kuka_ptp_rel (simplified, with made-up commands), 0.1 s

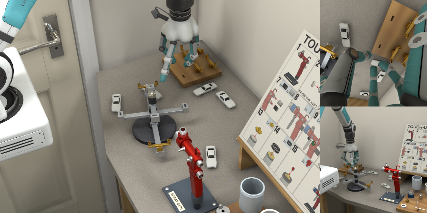R joints -16 40 95 1 45 48, 608 158 97, -1 1 -100, 84 -54 -1, 26, tips 0 -21 147, 112 -36 130, 12 17 146, -12 17 147, -112 -36 129. Torso joints 759. Base. Camera 68 -989 1030, 28 70 -66, 91 -41 -4

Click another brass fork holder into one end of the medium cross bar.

PTP_REL {A1 0.05, A2 2.63, A3 -3.79, A4 -0.02, A5 1.05, A6 -8.49}
GRIP(26.0)
